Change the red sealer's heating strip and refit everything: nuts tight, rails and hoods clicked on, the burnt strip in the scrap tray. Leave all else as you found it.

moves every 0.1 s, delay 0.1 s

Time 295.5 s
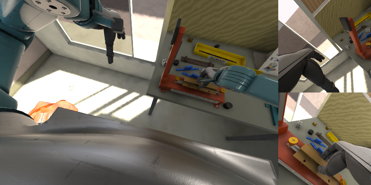C565 R581621317500600499533501594020t515528624i524563625m506564625e626558245 L481566320500600500477500403096t515512623i521394624m504394625e411548313

hold
hold
hold
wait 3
R500500499500501499500
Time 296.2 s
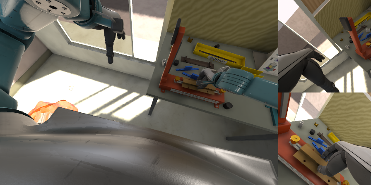C565 R580623317499600500531500595020t515528624i524563625m506564625e626558245 L481566320500600500477500403096t515512623i521394624m504394625e411549313

R500501498501503499500
R500502498501502499500
R500503499
R500505500
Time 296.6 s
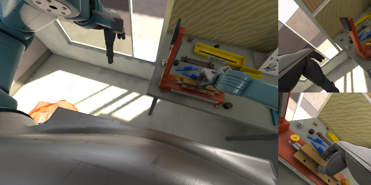C565 R581623317501600501533499594020t515528624i524563625m506564625e626559245 L481566320500600500477500403096t515512623i521394624m504394625e411549313

R500506501
R500504500
hold
R500500500
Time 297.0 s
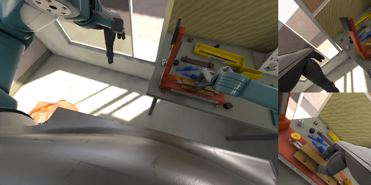C565 R581625317501600501533499594020t515528624i524563625m506564625e625560245 L481566320500600500477500403096t515512623i521394624m504394625e411549313

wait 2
R500503500
R500505500
R500505500
R500503500
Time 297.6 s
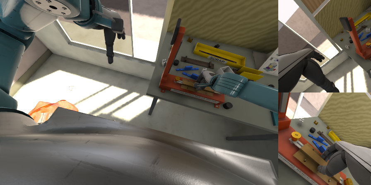C565 R581627317501600501533499594020t515528624i524563625m506564625e625560245 L481566320500600500477500403096t515512623i521394624m504394625e411549313

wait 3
R500500500t501503499i500498499m500499499
Rt501500500i500499500m500499500
Rt500499500i500501500m500501500
Rt500499500i500502500m500502500
Rt500498500i500503500m500503500
Rt500497500i500503500m500503500
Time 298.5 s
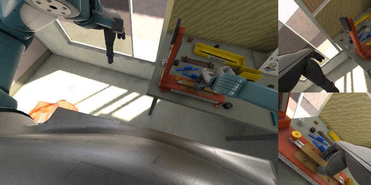C565 R581627317501600501533499594023t515527624i524565625m506565625e625561245 L481566320500600500477500403096t515512623i521394624m504394625e411549313

Rt500494500i500506500m500506500
Rt500495500
Ri500504500
Rt500499500
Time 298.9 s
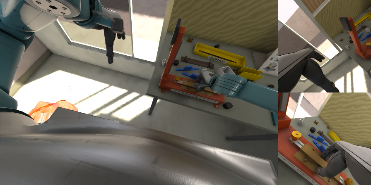C565 R581627317501600501533499594034t515522624i524571625m506571625e625561245 L481566320500600500477500403096t515512623i521394624m504394625e411549313

R500494500t500501500
R500483500t500501500
R502480508500502500500
R506486523499505500500
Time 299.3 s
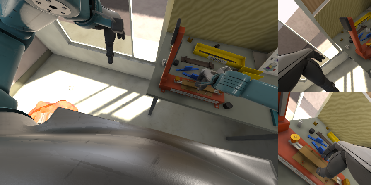C565 R581623317501600501534498594035t515522624i524572625m506572625e626560245 L481566320500600500477500403096t515512623i521394624m504394625e411549313

R509496536499506500500e490498524
R510505541499507500500e486501527
R510511538500507500500e484505524
R508515531500507500500
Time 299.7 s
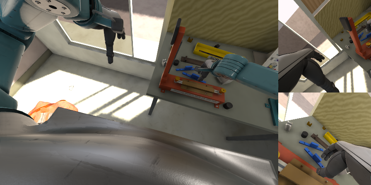C565 R584622332501600500542500591035t515522624i524572625m506572625e622559253 L481566320500600500477500403096t515512623i521394624m504394625e411549313

R506516521500506500500
R504512512500505500500
R502507506501503500500
hold
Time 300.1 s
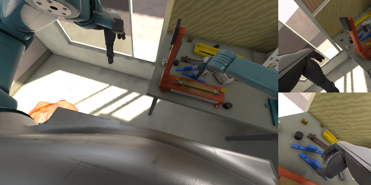C565 R587628340500600499550501587035t515522624i524572625m506572625e616562260 L481566320500600500477500403096t515512623i521394624m504394625e411549313

hold
hold
hold
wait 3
R501510500t500504500i500495500m500495500
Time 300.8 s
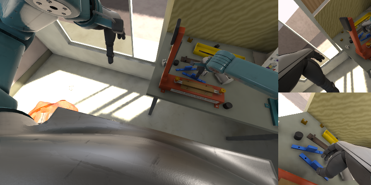C565 R587628340500600500550500587035t515522624i524572625m506572625e616563260 L481566320500600500477500403096t515512623i521394624m504394625e411549313

R501519500500501500500
R501518500t500504500i500495500m500495500
R500510500t500503500i500495500m500495500
R499504500t500503500i500495500m500495500
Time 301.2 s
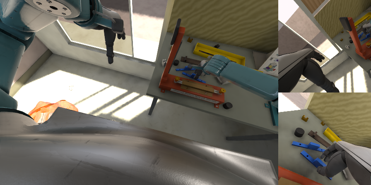C565 R587634340500600500551500586026t515526624i524567625m506567625e614565260 L481566320500600500477500403096t515512623i521394624m504394625e411549313

R500501500t500503500i500495500m500495500
Rt500503500i500495500m500495500
Rt500504500i500495500m500495500
Rt500504500i500494500m500495500
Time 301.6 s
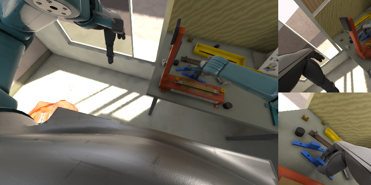C565 R587635340500600500551500586016t515529624i524560626m506561625e614566260 L481566320500600500477500403096t515512623i521394624m504394625e411549313

Rt500504500i500494500m500495500
Rt500504500i500494500m500495500
Rt500499500i499499500m500495500
Rt500504499i499498499m500499499
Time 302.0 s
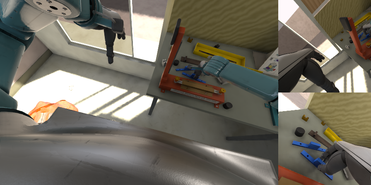C565 R587635340500600500551500586009t515531625i525555626m507556626e614566260 L481566320500600500477500403096t515512623i521394624m504394625e411549313

Rt501509498i499496498m500498498
Rt501510497
Rt501510497i499495498m499496498
hold
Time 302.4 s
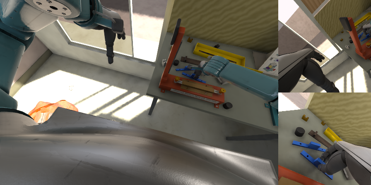C565 R587635340500600500551500586008t515533624i524555626m507556625e614566260 L481566320500600500477500403096t515512623i521394624m504394625e411549313

Rt500508498
R500496500
R500490500
R498477495500497500500
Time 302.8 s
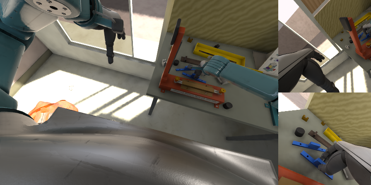C565 R587634340500600500551500586008t515532624i524555625m506556625e614566260 L481566320500600500477500403096t515512623i521394624m504394625e411549313

R496466488500493500500e515481491
R495461479500491500500e519478485
R493465473500491500500e519481481
R492482471499492500500
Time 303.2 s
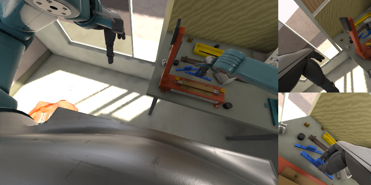C565 R585620334501600501542499591008t515532624i524555625m506556625e620559256 L481566320500600500477500403096t515512623i521394624m504394625e411549313

R492499472499492500500
R495507480499493500500
R497506489
R498503496500498501500
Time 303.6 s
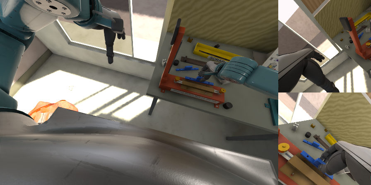C565 R583618324501600500532500595008t515532624i524555625m506556625e625557249 L481566320500600500477500403096t515512623i521394624m504394625e411549314

R500501499
hold
hold
R500500500
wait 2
R501502500500502499500
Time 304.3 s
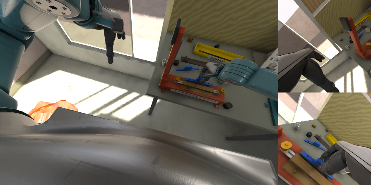C565 R582619323500600500531500595008t515532624i524555625m506556625e625557247 L481566320500600500477500403096t515512623i521394624m504394625e411549313

R501503500501504498500
R501503500501504499500
R500503500
R500505500
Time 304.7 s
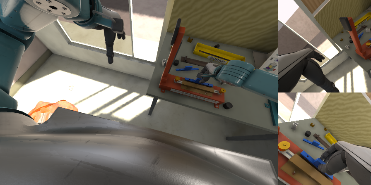C565 R583620323501600501535498594008t515532624i524555625m506556625e625558248 L481566320500600500477500403096t515512623i521394624m504394625e411549313

R500506500
R500504500
hold
hold
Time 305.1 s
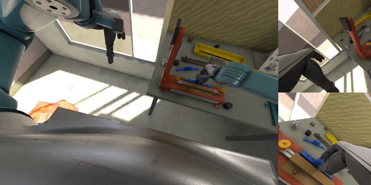C565 R583622323501600501535499594008t515532624i524555625m506556625e624559248 L481566320500600500477500403096t515512623i521394624m504394625e411549313

hold
R500501500t503516495i498492498m500492497
R500503500t504526490i497487495m499488494
R499506499t504531486i496485493m499485492
R499508498i496484493
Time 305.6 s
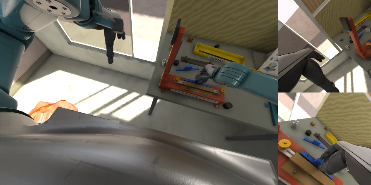C565 R583623323501600501535498594006t515533624i524554626m506555625e624559248 L481566320500600500477500403096t515512623i521394624m504394625e411549313

R500510497499500500500
R500513496
R500516495
R500518494
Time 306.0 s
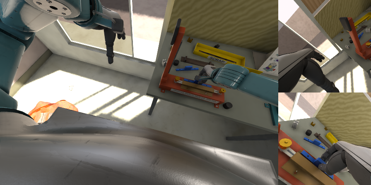C565 R583624324502600502535497594005t515534623i523554626m507555625e624560248 L481566320500600500477500403096t515512623i521394624m504394625e411549314

hold
hold
R500509498
R501501500
